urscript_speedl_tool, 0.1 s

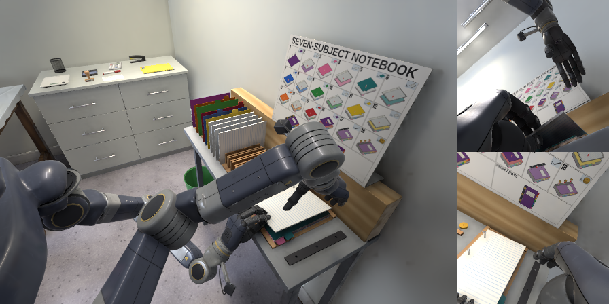R 185 414 367, -18 97 14, 89 10 43, 96, tips 15 -12 123, 21 106 124, 4 106 125, -13 107 122, -28 104 102. L 104 553 420, 89 -3 45, 8 99 -9, 0, tips 14 -39 124, 22 -52 124, 4 -53 125, -13 -53 123, -27 -50 109. Base. Camera 594, 0 60 80, 100 1 0

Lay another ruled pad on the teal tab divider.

speedl(in_tool([0.000, 0.000, 0.000, 0.00, 0.00, 0.00]), a=5) # right
rq_move(0) # right
set_thumb([0.000, 0.000, 0.000]) # right
set_index([0.000, 0.000, 0.000]) # right
set_middle([0.000, 0.000, 0.000]) # right
set_ring([0.000, 0.000, 0.000]) # right
set_little([0.000, 0.000, 0.000]) # right
speedl(in_tool([-0.008, 0.018, 0.002, -0.53, -0.01, -0.27]), a=5) # left
rq_move(255) # left
set_thumb([0.007, 0.019, 0.013]) # left
set_index([0.003, -0.022, 0.013]) # left
set_middle([-0.004, -0.009, 0.009]) # left
set_ring([0.000, 0.000, 0.000]) # left
set_little([0.000, 0.000, 0.000]) # left
set_base([0.000, 0.000, 0.00])
